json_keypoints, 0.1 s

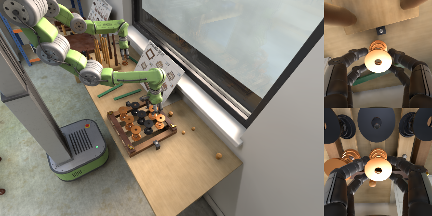R 496 -429 111, 0 0 -100, -1 100 0, 33, tips 19 -23 146, 18 25 146, -18 25 146, -18 -24 147. L 602 207 71, 0 0 -100, 25 97 0, 39, tips 18 27 146, 18 -28 146, -18 -28 146, -18 29 146. Base. Camera 101 -994 911, 42 51 -75, 83 -54 9
{"right": {"points": [495.9, -429.2, 230.8, 496.2, -455.4, 110.8, 495.8, -402.9, 110.8], "thumb": [19.3, -23.5, 146.1], "index": [18.4, 25.1, 146.5], "middle": [-18.4, 24.6, 146.4], "ring": [-18.4, -23.9, 146.6]}, "left": {"points": [602.2, 206.8, 191.2, 609.8, 235.2, 71.1, 595.0, 178.2, 71.2], "thumb": [18.3, 27.4, 146.4], "index": [18.4, -27.5, 146.4], "middle": [-18.4, -27.6, 146.3], "ring": [-18.4, 28.7, 146.3]}, "base": [0.0, 0.0, 0.000]}

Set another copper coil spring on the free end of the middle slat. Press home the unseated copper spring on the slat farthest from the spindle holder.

{"right": {"points": [496.3, -429.4, 233.6, 496.6, -458.9, 113.6, 496.2, -399.5, 113.7], "thumb": [19.3, -28.5, 146.1], "index": [18.4, 30.1, 146.5], "middle": [-18.4, 29.6, 146.4], "ring": [-18.4, -29.9, 146.6]}, "left": {"points": [602.3, 206.9, 191.4, 608.9, 231.2, 71.5, 596.2, 182.6, 71.4], "thumb": [18.3, 22.4, 146.4], "index": [18.4, -22.5, 146.4], "middle": [-18.4, -23.6, 146.3], "ring": [-18.4, 24.7, 146.3]}, "base": [0.0, -0.1, 0.000]}
